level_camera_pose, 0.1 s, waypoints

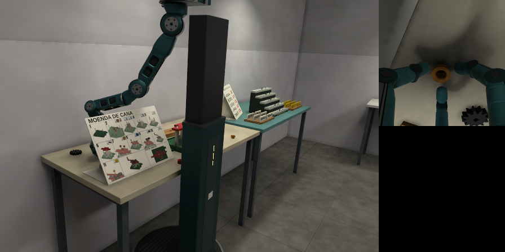R -422 549 1376, 0 100 0, -81 1 58, 43, tips 0 -30 152, 26 15 152, -25 15 152. Base. Camera 576, 1 27 96, 100 -4 0
R395637594500600500419501558043t500500500i500500500m500500500 B500500500

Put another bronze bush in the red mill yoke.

R395638594500600500418500558043t500501500
